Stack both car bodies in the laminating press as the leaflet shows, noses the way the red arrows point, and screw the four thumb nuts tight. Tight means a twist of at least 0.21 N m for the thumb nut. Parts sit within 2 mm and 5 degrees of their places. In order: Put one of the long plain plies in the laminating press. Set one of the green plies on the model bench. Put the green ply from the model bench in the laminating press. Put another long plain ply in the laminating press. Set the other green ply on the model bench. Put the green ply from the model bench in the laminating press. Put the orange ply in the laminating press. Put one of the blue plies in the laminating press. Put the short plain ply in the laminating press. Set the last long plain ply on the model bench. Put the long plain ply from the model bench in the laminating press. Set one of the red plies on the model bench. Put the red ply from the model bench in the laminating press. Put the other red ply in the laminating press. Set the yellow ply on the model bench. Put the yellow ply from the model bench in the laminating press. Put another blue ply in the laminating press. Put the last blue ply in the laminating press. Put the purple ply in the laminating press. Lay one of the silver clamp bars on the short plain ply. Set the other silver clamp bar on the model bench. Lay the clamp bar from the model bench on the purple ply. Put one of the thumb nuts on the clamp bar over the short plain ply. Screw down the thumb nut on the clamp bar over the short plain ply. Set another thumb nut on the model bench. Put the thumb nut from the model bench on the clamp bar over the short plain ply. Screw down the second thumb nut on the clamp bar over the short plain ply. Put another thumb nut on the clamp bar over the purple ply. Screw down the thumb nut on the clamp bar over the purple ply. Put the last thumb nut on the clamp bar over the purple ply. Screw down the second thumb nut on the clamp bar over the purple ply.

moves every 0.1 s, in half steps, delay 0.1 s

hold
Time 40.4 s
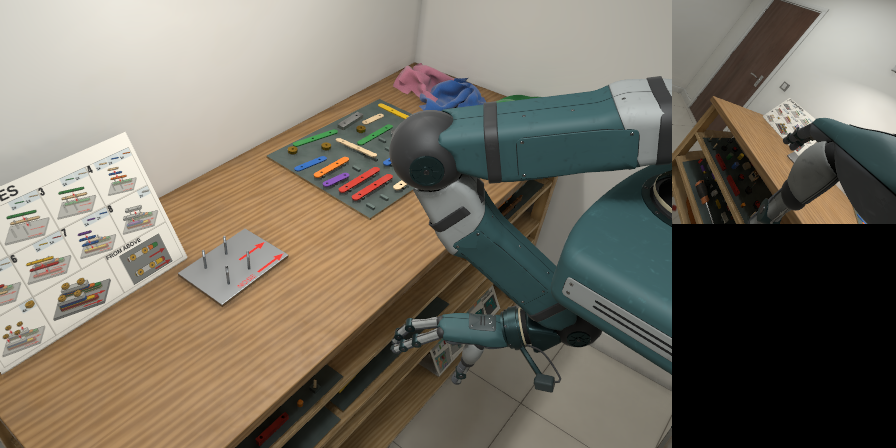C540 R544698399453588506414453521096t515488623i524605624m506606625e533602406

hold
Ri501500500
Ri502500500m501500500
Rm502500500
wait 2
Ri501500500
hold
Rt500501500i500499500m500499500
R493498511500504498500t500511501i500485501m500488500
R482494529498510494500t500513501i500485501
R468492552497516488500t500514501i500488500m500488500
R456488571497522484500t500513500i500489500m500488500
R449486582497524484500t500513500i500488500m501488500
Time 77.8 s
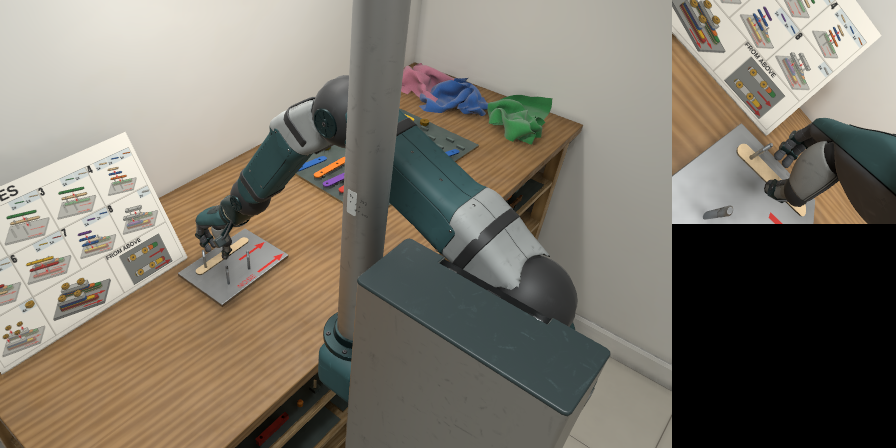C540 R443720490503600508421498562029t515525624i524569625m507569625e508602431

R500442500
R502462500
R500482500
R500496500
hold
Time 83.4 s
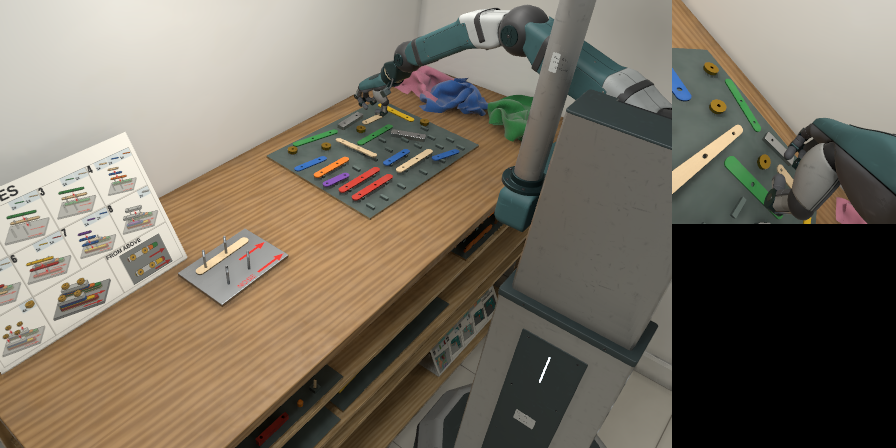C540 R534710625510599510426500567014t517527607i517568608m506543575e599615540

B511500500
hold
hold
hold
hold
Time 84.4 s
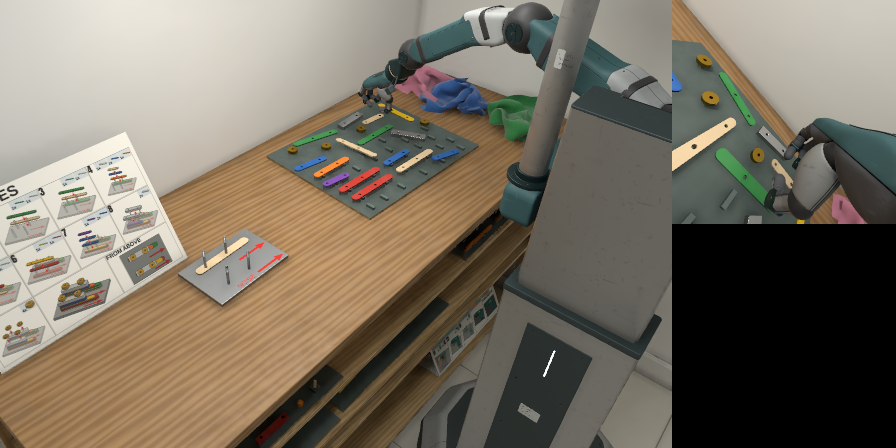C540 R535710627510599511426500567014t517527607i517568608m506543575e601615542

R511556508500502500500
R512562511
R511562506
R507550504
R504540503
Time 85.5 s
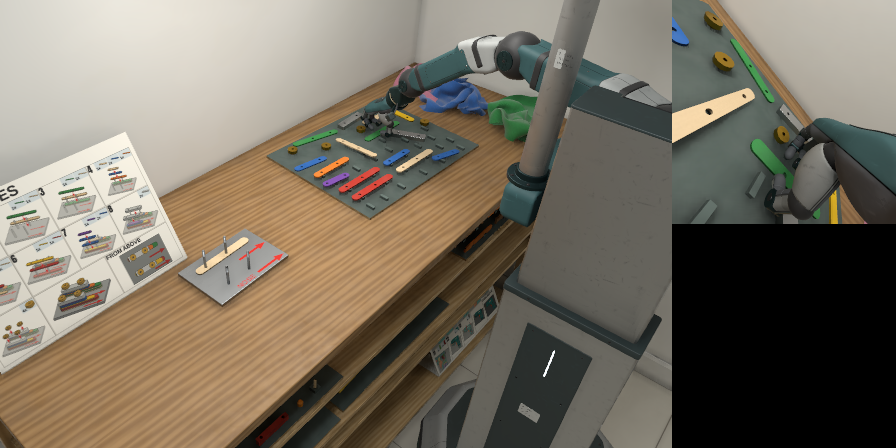C540 R538730629510599511427500568014t517527607i517568608m506543575e600631545

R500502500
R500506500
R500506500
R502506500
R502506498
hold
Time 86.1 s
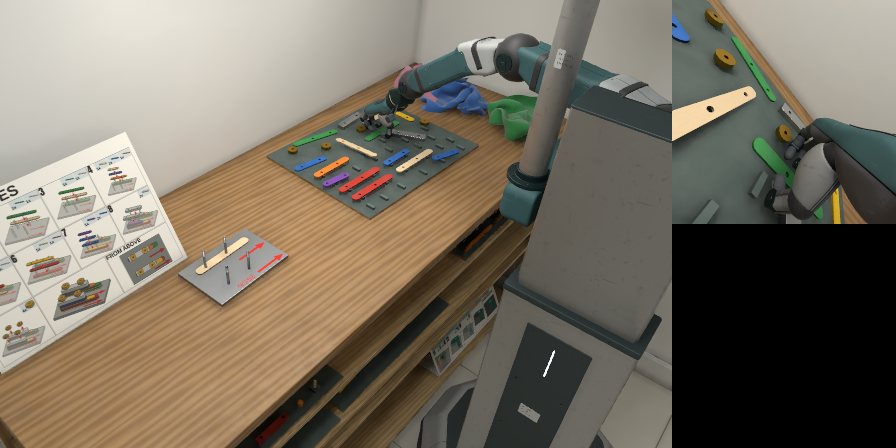C540 R538731629510599511427500568014t517527607i517568607m506543575e600632545

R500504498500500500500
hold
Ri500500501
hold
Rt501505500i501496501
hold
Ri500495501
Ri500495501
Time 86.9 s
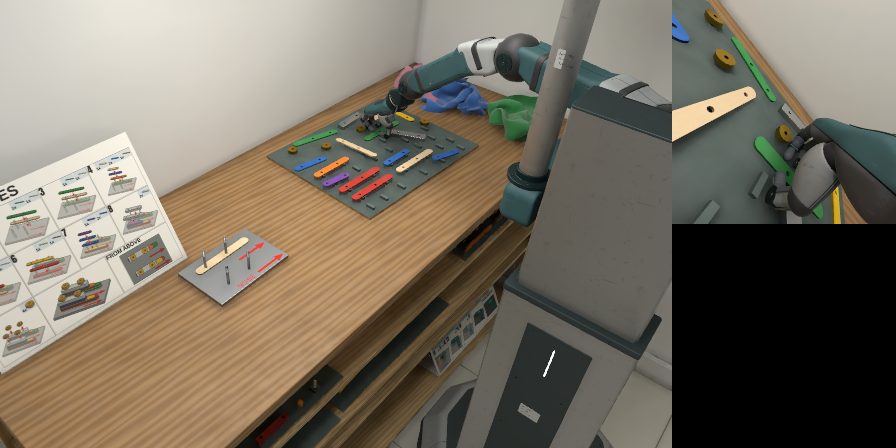C540 R538731629510599511427500568008t518531607i518564607m506543575e600632545

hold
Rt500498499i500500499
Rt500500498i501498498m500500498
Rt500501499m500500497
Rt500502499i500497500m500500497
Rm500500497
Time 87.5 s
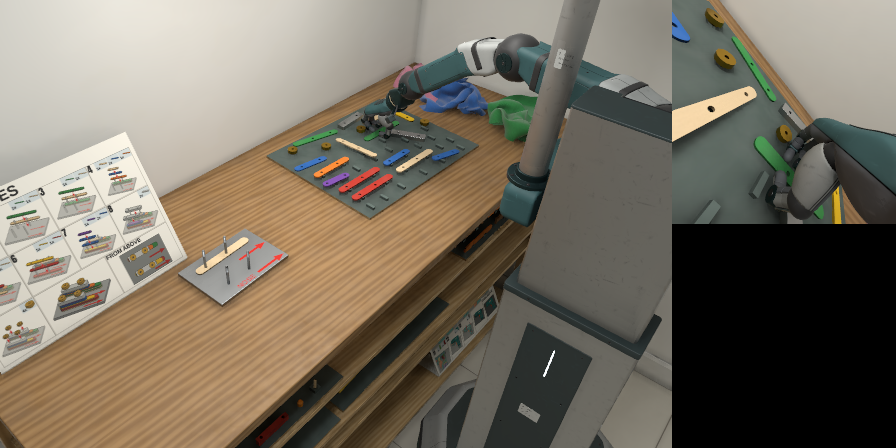C540 R538731629510599511427500568007t518530606i518562606m506543573e600632545

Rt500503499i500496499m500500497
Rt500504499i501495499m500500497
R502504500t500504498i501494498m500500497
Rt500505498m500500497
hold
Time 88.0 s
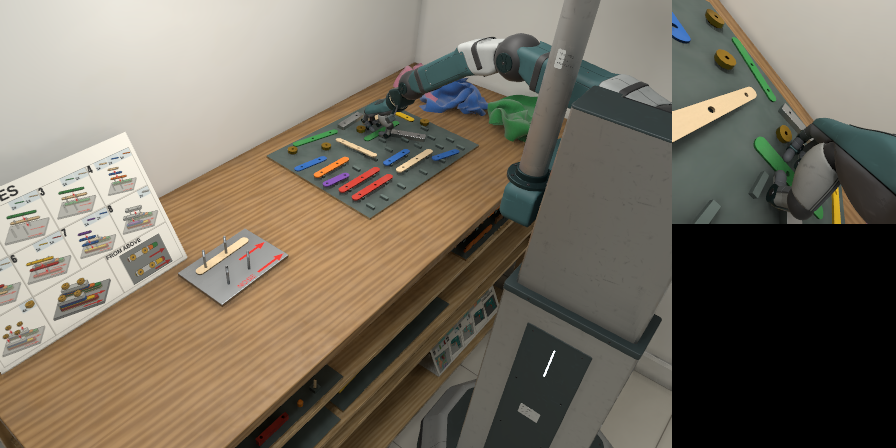C540 R538731629510599511427500568007t518531606i518562607m506543568e600632545

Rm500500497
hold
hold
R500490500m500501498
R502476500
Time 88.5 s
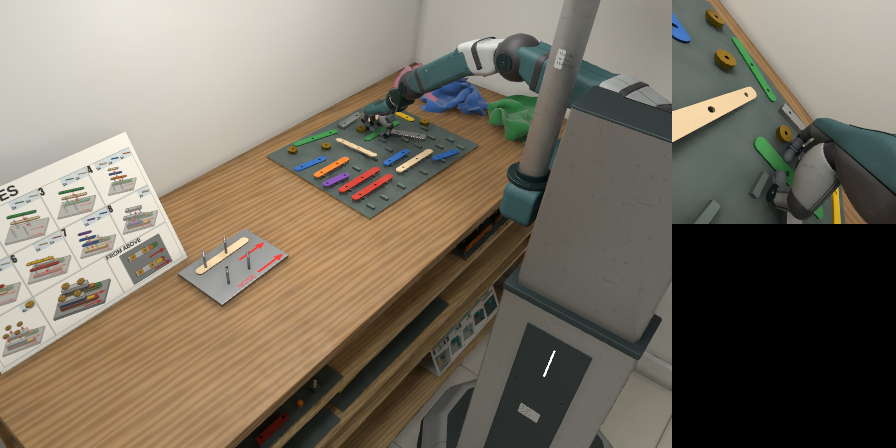C540 R538731628510599511427500568007t518531606i518562607m506544564e600632545

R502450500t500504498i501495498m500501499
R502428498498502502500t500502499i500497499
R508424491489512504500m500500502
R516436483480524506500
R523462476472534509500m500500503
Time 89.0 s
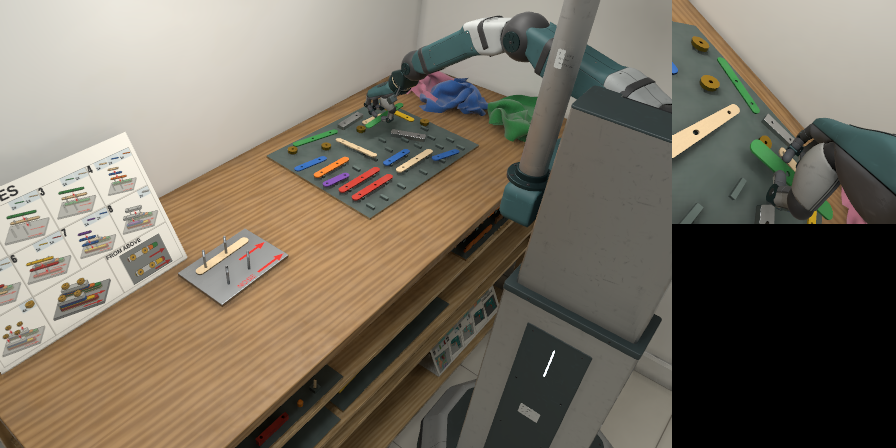C540 R539716627509599506431502572007t518531607i518561608m506545564e601620544

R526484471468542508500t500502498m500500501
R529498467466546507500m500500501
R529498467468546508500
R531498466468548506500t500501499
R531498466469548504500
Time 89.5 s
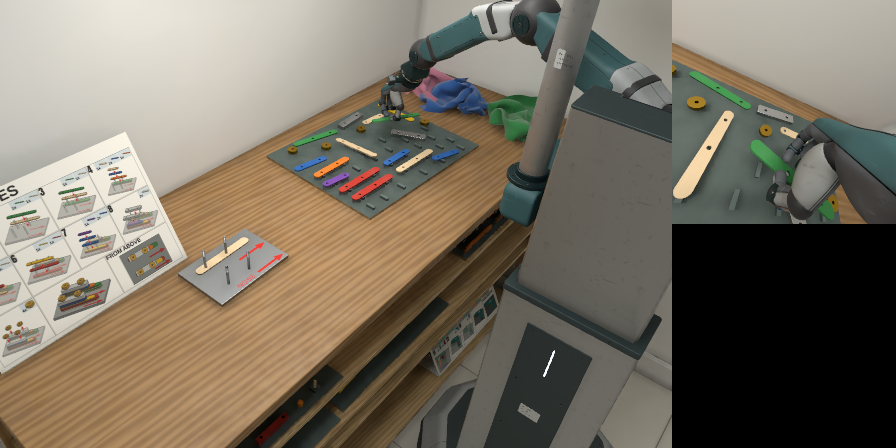C540 R546713617495597474467523592007t518531606i518562608m506544566e604610543

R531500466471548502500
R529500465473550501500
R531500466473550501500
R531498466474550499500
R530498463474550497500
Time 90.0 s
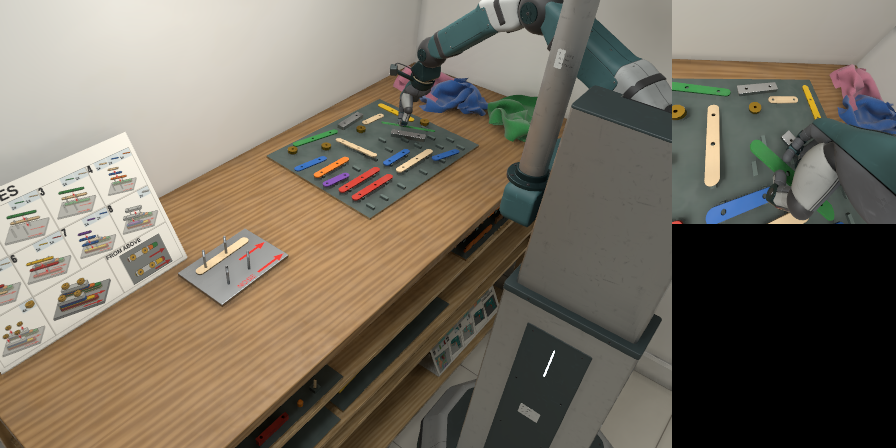C540 R553713607477588458508545589007t518531606i518562608m506545566e607604542

R530498463476550495500
R530500461477552493500t500502499i501496498
R530498461477552491500i501495498m500500499
R531498459478552489500t500503498i501495497m500500498
R531498459480552488500t500504498i501494497
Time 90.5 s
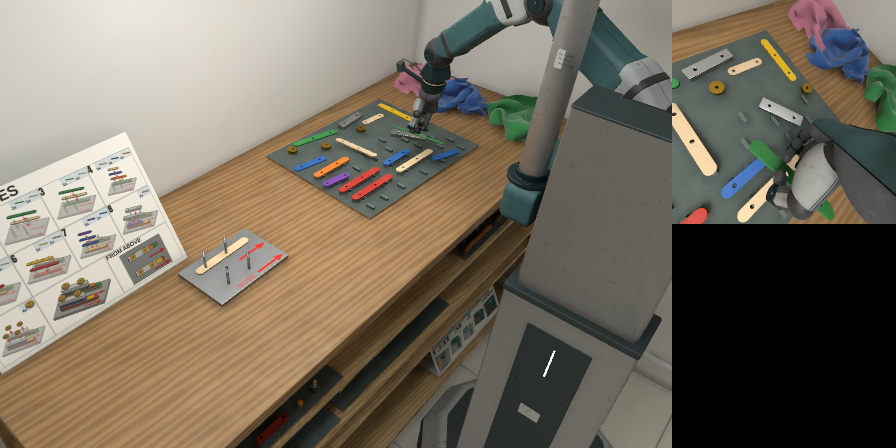C540 R559712597462581455545558567007t518531607i518562608m506545565e608600540

R531498459482552486500m500500498
R529498459483552484500
R529498459483552482500t500505497
R529498457486550481500
R529498457486550479500
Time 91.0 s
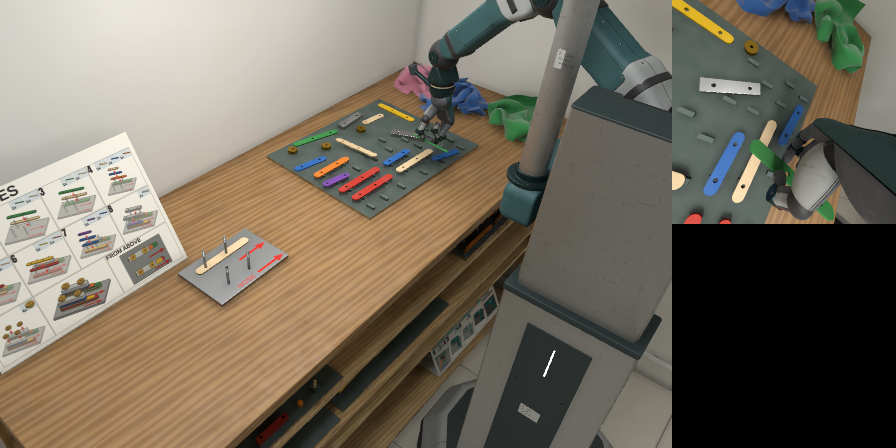C540 R567711587453580463576558528007t518531607i518561608m506545563e609595538

R527496457488550477500
R527496457489550475500
R528496455489548471500
R525496456492548470500
R525496456494546468500
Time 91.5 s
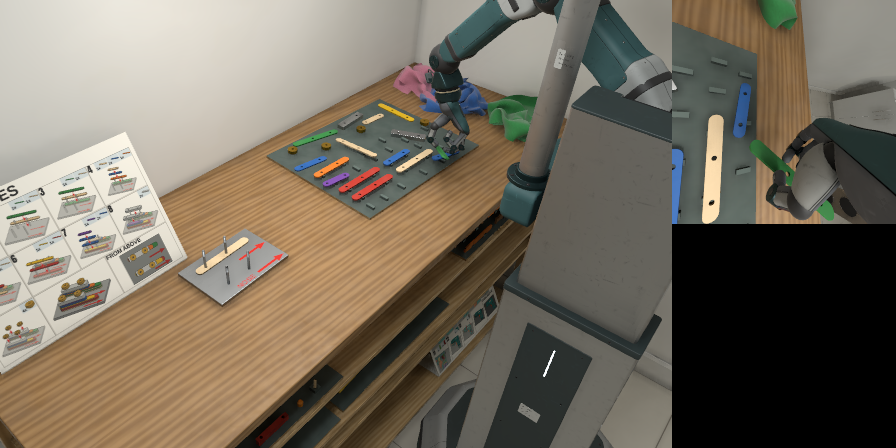C540 R574711576457587476590540484007t518531607i518561608m506545563e608592536

R525496456495546466500
R525496456497544465500
R525496458497542465500
R522496460499538465500
R519498467500532469500
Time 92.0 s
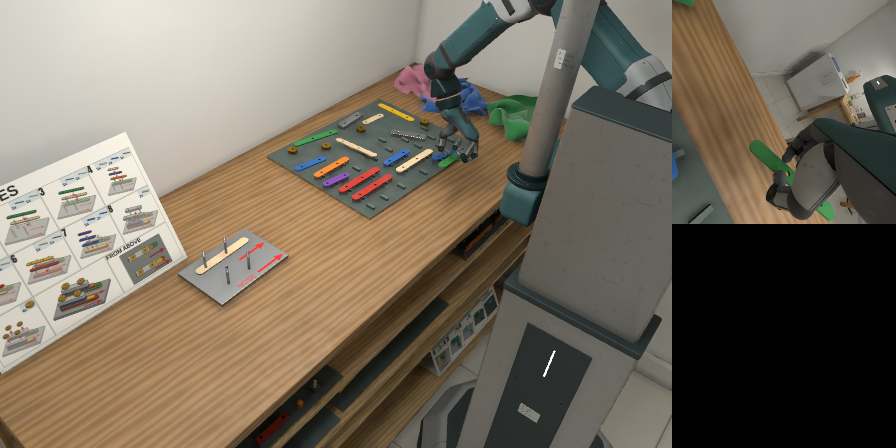C540 R581710565478597487584512447007t518531607i518561608m506545563e606592534

R515498475501522476500t500504498
R509500486501512486500t500503498i501495498
Rt499501499i500497499
Rm500500502
hold
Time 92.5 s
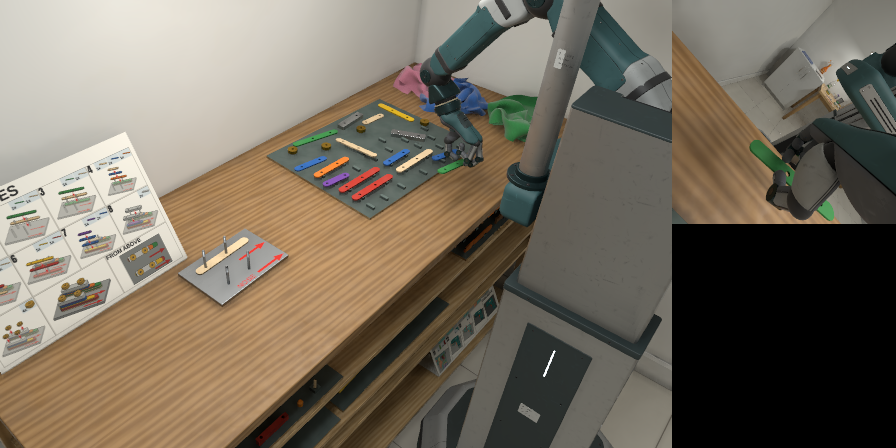C540 R584710560491599489576500435007t518531607i518562608m506545563e604594533

Ri501497498m500500503
B496500500
B490500500
B482500500
B474500499
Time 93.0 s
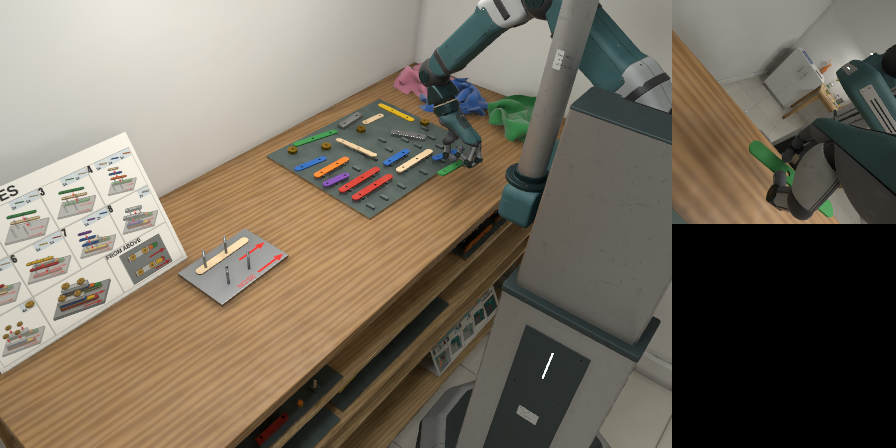C540 R583710558491599489576500436007t518531607i518561607m506544566e603594532

B467500499
R498498498 B460500499
B454500499
B448500499
B443500499
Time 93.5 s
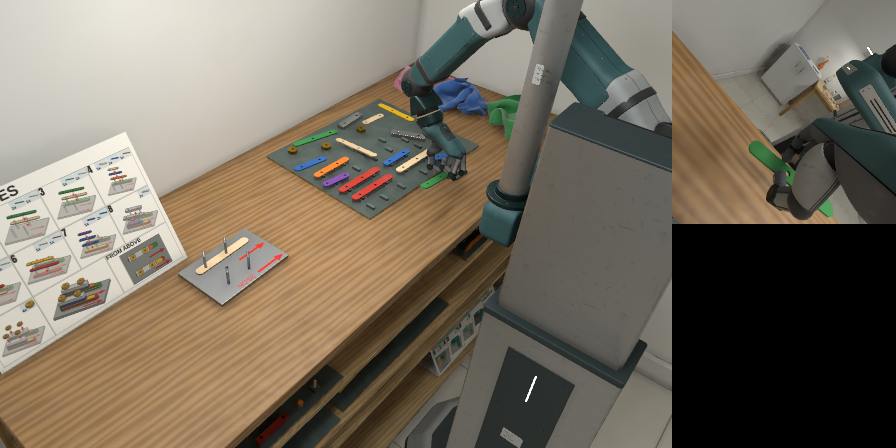C540 R568710541491599489576500435007t518531607i518561607m506545566e587594514

B438500499
B434500498
B431500498
R500500500500500500500 B428500498
B426500499
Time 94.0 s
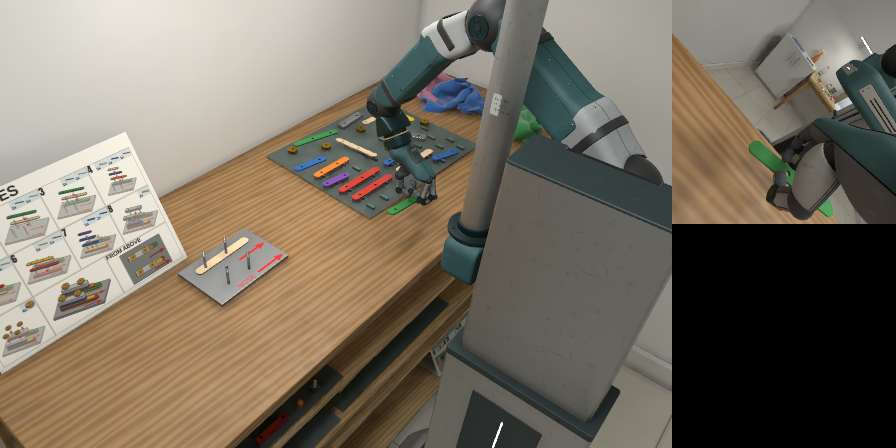C540 R548710518491599489576500435007t518531607i518561607m506545566e570594493

B426500499
B426500498
B426500498
B427500498
B430500499
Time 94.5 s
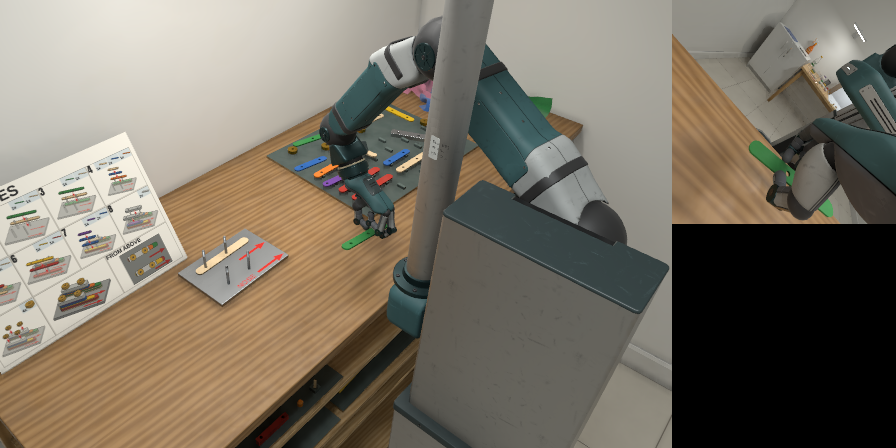C540 R523710488491599489576500435007t518531607i518561607m506545566e545594464

B433500499
B437500499
B442500499
B447500499
B453500499
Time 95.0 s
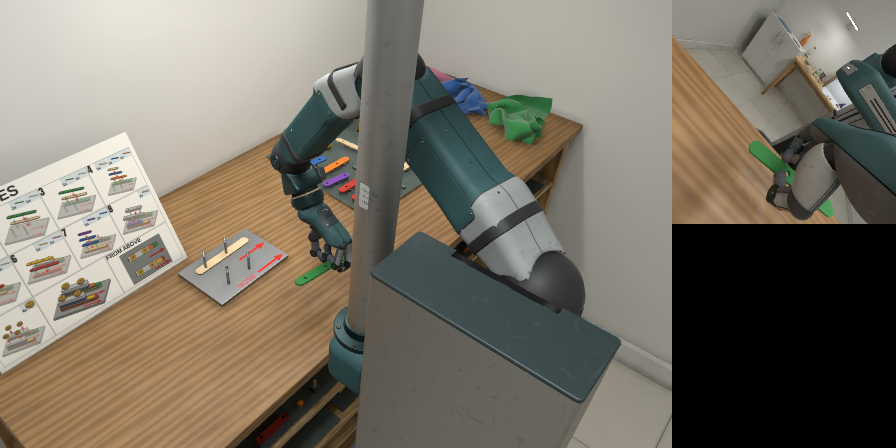C540 R501710463491599489576500434007t518531607i518561607m506545566e523594438

B459500499
B466500499
B473500499
B480500500
B488500500
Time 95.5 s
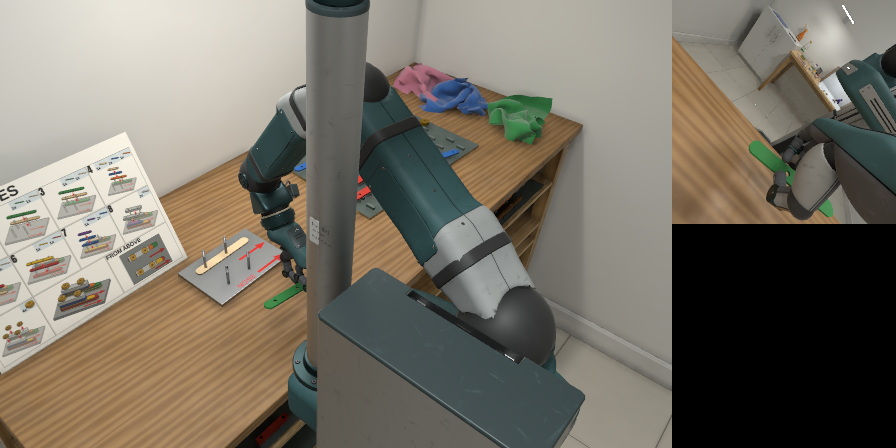C540 R489710449491599490575500434007t518531607i518561607m506544566e509594423

hold
hold
hold
hold
R498504500t501502498
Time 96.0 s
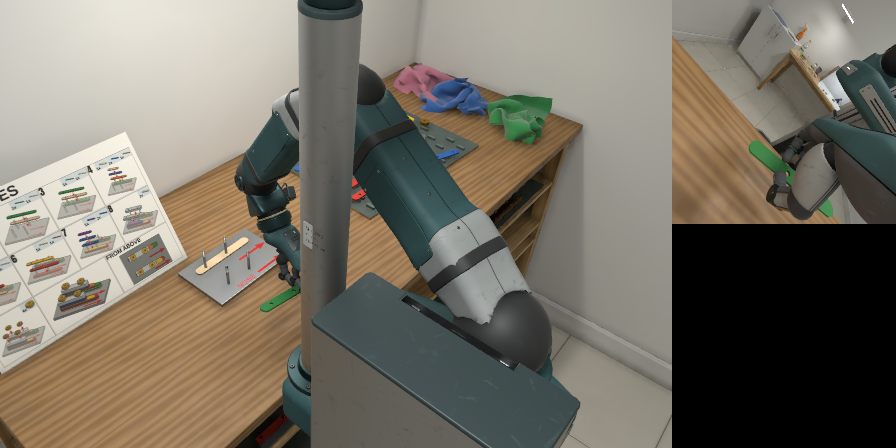C540 R488710448490599489575500434007t518531607i518561607m506545566e507594421

R498524502
R497546504
R493566507
R492574509
R495566505
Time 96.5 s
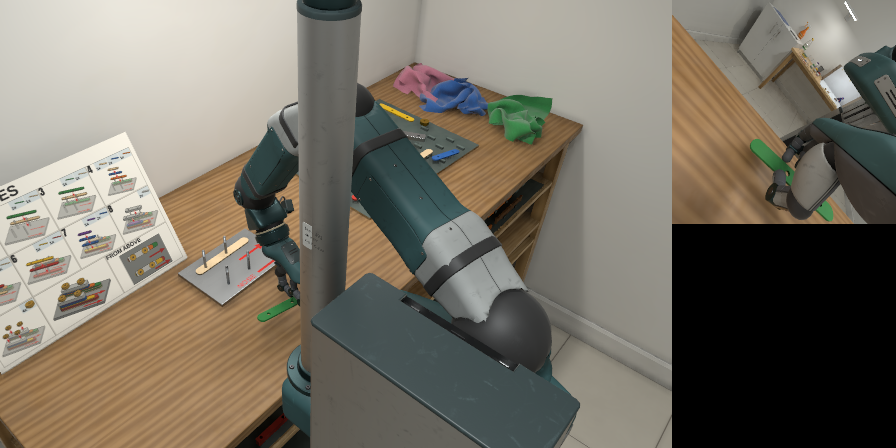C540 R487723449491599489575500434007t519531606i518562607m506544566e504604425

R498552502500498502500i500496499
R498540500i500497499m500500499
R500530500500500500500t499501499
R500516500m500499500
hold
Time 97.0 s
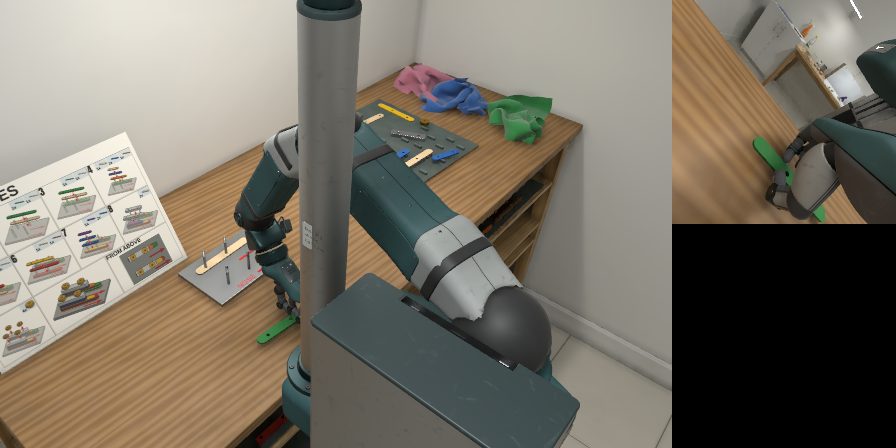C540 R486732450491599488576499435007t519531606i518562608m506544566e502611427

Rm500500501
hold
hold
Rt500501500i500499500
Rt500499500i500501500
Rt500496501i500503500
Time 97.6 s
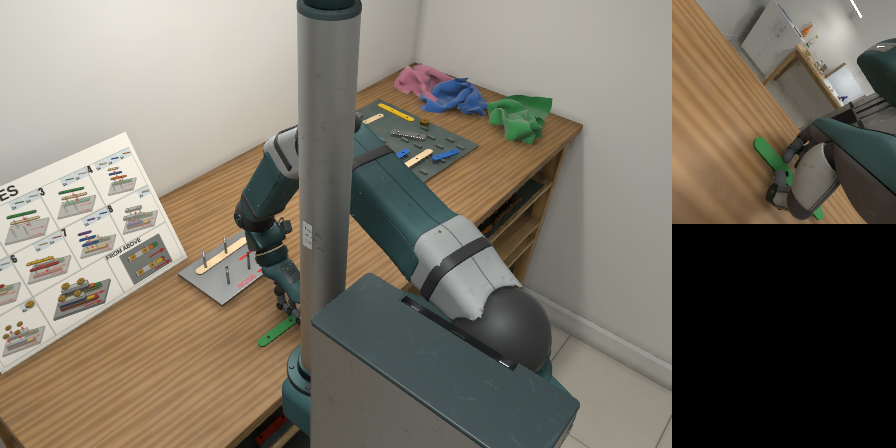C540 R486732450491599489576500435007t518531607i518562608m506544567e502612427

Rt500494501i500505500
Rt499496500i499505500m500499503
Rt499499499m500499505
Rm500500505
Rm500500504
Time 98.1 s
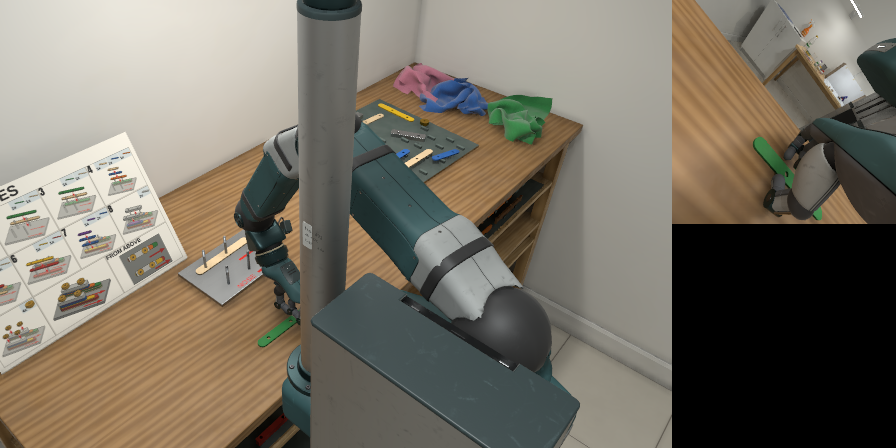C540 R486732450491599489576500435014t517526607i517568608m506543571e502612427

hold
R502496500m500500502
R502478500
R500456500
R500436498
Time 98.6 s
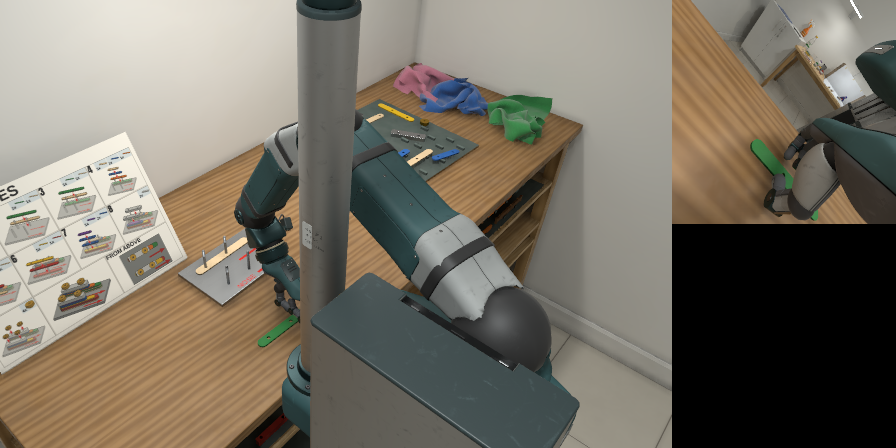C540 R487728450490599489576500435014t517526606i517568608m506543574e503608426

R500426498
R500432500
R500446500
R500470500
R500488500
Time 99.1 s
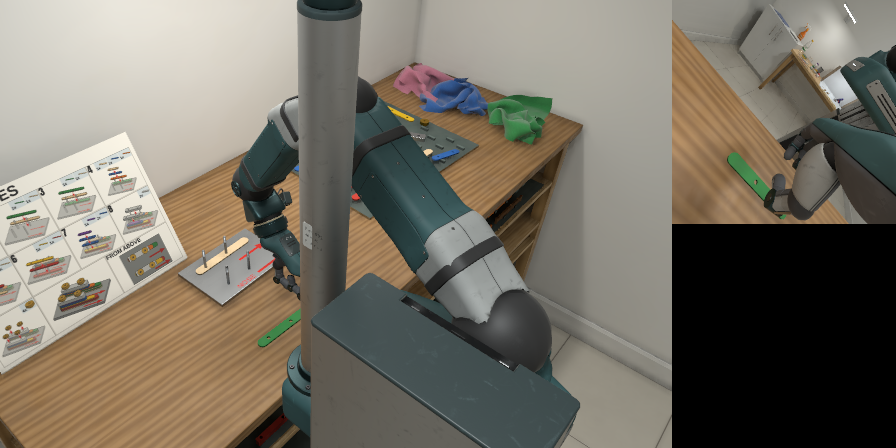C540 R486713450490599489576500435014t517526606i517568608m506543574e506597422

hold
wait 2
Rt500498504i500504506m500500504
Rt501488514i500515515m499502521
Rt500474517i504528516m498523542
Rt499468512i504528509m500555544
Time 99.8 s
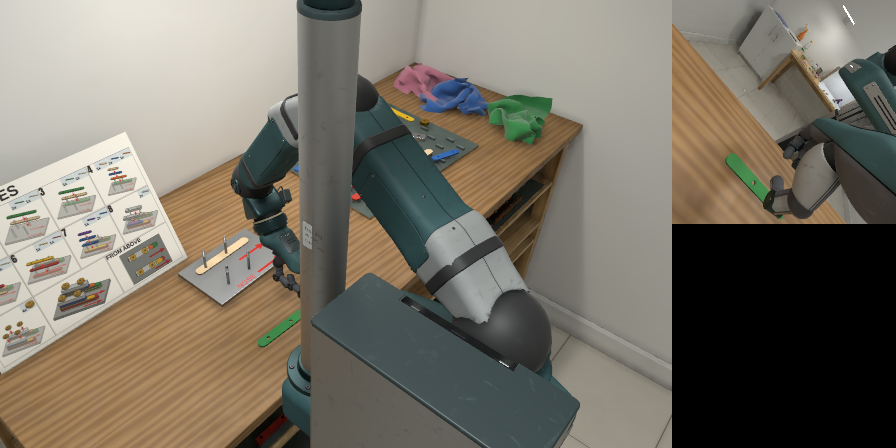C540 R486713450491599489576500435021t518523612i517574616m506543582e506597422

Rt499476503i506520501m501553527
Rt498488499i504508499m502536508
Rt498495498i503503499m501517499
hold
Rm500504499
